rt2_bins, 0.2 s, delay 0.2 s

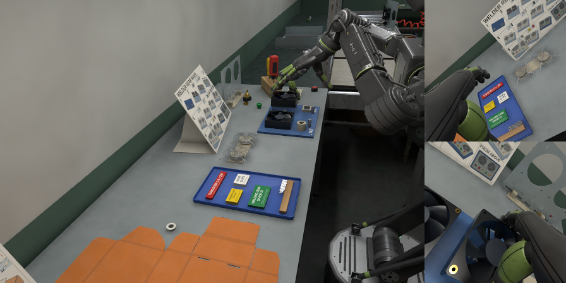R 542 -269 88, 0 1 -100, 100 0 0, 96, tips 16 -20 118, 21 112 120, 4 111 123, -13 111 120, -28 105 101. L 398 269 329, -1 -1 -100, -100 0 1, 96, tips 15 28 113, 21 -122 114, 4 -122 115, -13 -123 111, -28 -118 91. Base. Camera 301 1297 690, 34 -82 -47, -93 -35 -7

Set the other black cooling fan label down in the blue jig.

0 128 128 126 128 128 128 0 128 128 128 128 128 128 128 128 128 128 128 128 128 128 128 128 128 128 128 128 128 0 128 128 128 128 128 128 128 128 128 128 128 128 128 128 128 128 128 128
